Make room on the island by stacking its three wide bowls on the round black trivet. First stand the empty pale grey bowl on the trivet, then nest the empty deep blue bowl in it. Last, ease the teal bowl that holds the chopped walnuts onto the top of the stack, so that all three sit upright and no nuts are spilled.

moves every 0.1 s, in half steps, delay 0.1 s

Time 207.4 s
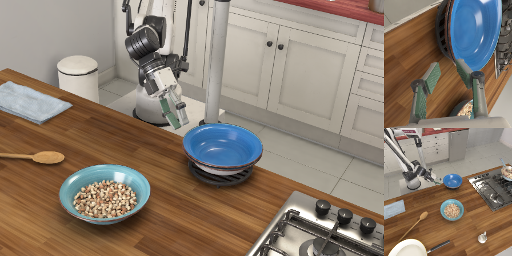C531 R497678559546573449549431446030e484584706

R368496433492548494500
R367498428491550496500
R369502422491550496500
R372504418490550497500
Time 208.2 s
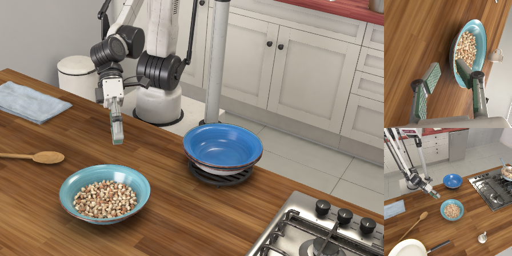C531 R457679536517565426514424437030e486579685

R467506474497514500500
hold
hold
hold
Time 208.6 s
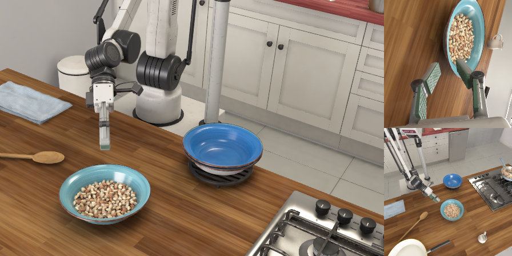C531 R451680532511564424509423437030e484578679

hold
hold
hold
R501500498
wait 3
R503508490
R505520476
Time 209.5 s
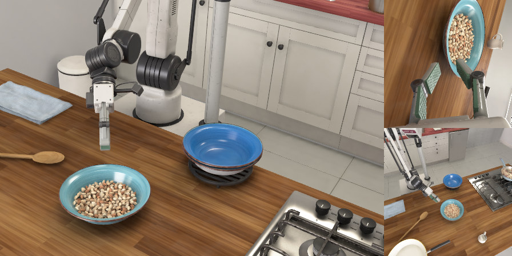C531 R451680531511564424509423437030e484578679

R506540453
R508554437
R510560431
R510556438
